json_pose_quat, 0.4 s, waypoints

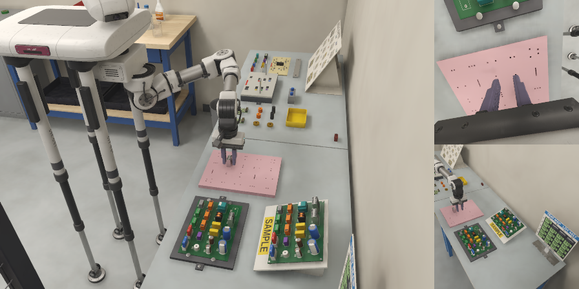R 630 -163 87, 1 0 -100, -100 0 -1, 26. Base. Camera 885 -1240 952, -22 78 -58, 97 24 -4
{"arm": {"position": [0.630, -0.163, 0.087], "rotation": [0.004, -0.708, 0.706, -0.003], "gripper": 0.026}, "base": [0.000, 0.000, 0.000]}

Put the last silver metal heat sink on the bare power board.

{"arm": {"position": [0.611, -0.083, 0.057], "rotation": [0.000, -0.708, 0.706, 0.000]}}
